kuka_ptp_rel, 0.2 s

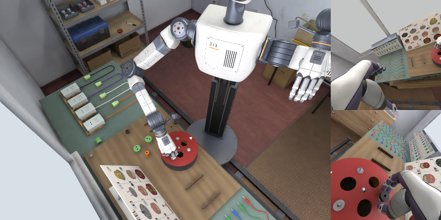R joints 39 42 -66 101 57 -48 -7, 488 -102 106, 0 -1 -100, 53 85 0, 29, tips 16 23 124, 24 68 125, 6 67 125, -10 43 56, -22 42 51. L joints 129 88 -58 143 119 -110 60, 249 300 569, 0 0 -100, -100 0 0, 96, tips 15 12 123, 21 -106 124, 4 -106 125, -13 -107 122, -28 -104 102. Torso joints 826. Base. Camera 908 164 1177, -49 -32 -81, -46 89 -7

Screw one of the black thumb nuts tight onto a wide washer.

R: PTP_REL {A1 4.76, A2 -1.62, A3 -2.77, A4 -6.52, A5 18.19, A6 -3.82, A7 -27.48}
R: GRIP(30.1)
R: SET_thumb({thumb_x -0.1, thumb_y 1.7, thumb_z 0.0})
R: SET_middle({middle_x 0.0, middle_y 2.2, middle_z 0.0})
R: SET_ring({ring_x 0.2, ring_y -0.2, ring_z 3.1})
R: SET_little({little_x -0.6, little_y 0.8, little_z 2.7})
L: PTP_REL {A1 0.12, A2 0.11, A3 0.12, A4 0.03, A5 0.19, A6 -0.08, A7 -0.02}
